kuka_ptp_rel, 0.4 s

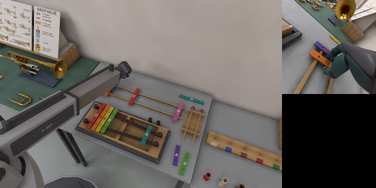R joints -11 73 285 37 -81 -106, 718 246 22, 0 0 -100, -33 94 0, 30, tips 15 25 122, 24 69 123, 6 70 122, -9 31 78, -19 32 70. Torso joints 701. Base. Camera 205 -495 1000, 48 43 -76, 68 -74 1

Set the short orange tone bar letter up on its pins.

GRIP(18.7)
SET_thumb({thumb_x -0.2, thumb_y 3.9, thumb_z 0.0})
SET_index({index_x 0.0, index_y -7.4, index_z -0.3})
SET_middle({middle_x 0.0, middle_y -6.7, middle_z 0.7})
